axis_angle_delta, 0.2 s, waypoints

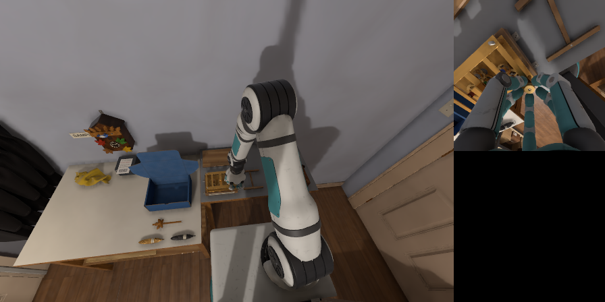R 459 82 965, 0 0 -100, -100 -2 0, 23, tips 0 -19 147, 19 -6 147, 12 16 147, -11 15 147, -18 -6 146. Base. Camera 18 179 1829, 62 -7 -78, -11 -99 0

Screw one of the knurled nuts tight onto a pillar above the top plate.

position: 0.0 0.0 0.0; rotation: -0.06 0.06 -1.00 1.0; gripper: 1.5; thumb: 0.0 0.4 0.0; index: -0.5 0.2 0.0; middle: -0.3 -0.3 0.0; ring: 0.3 -0.4 0.0; little: 0.3 0.1 0.1
base: 0.0 0.0 0.0
